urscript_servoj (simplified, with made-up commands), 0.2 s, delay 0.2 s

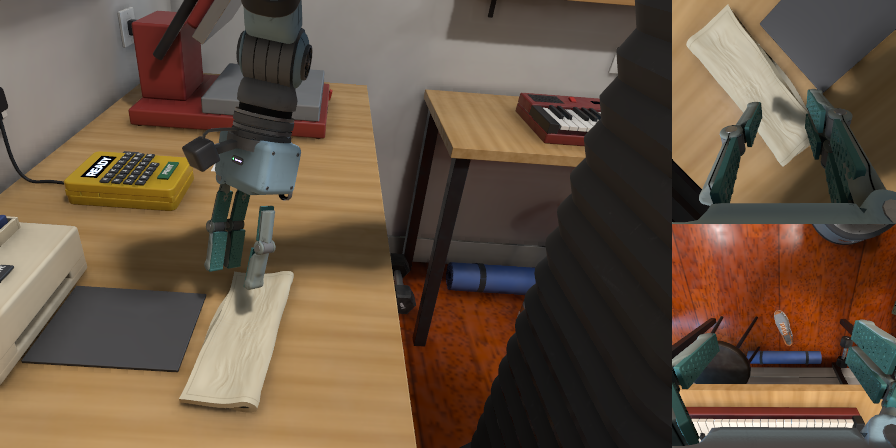R joints 28 22 76 20 -106 -5, 429 -354 944, 0 0 -100, 0 100 0, 120. L joints -64 75 89 64 -42 -35, 15 559 867, -28 14 -95, 67 73 -9, 45. Torso joints 493. Camera -422 466 1206, 84 -3 -54, 1 -100 7
right: servoj([0.4963, 0.3852, 1.3291, 0.3490, -1.8416, -0.0941])
right: rq_move(0)
left: servoj([-1.1237, 1.3112, 1.5510, 1.1245, -0.7363, -0.6090])
left: rq_move(159)
set_torso([0.493])

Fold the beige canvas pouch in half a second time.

right: servoj([0.4958, 0.3853, 1.3304, 0.3494, -1.8422, -0.0936])
left: servoj([-1.0714, 1.3053, 1.5249, 1.3174, -0.6659, -1.3926])
left: rq_move(166)
